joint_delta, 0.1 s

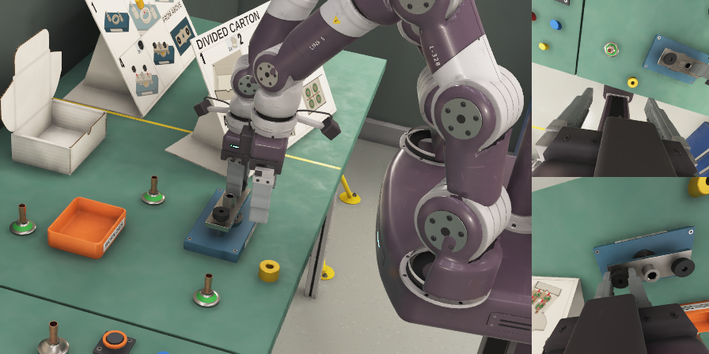R joints -3 27 21 111 -1 21 -167, 405 -174 67, 0 0 -100, 17 99 0, 29. L joints -28 7 16 117 0 40 28, 342 42 190, 0 1 -100, 0 -100 -1, 94. Torso joints 708. Base. Camera 276 1213 948, 5 -85 -52, -98 -13 12

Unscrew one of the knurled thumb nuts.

R497498501503498501499471 L500499500501500499500500 B500500500
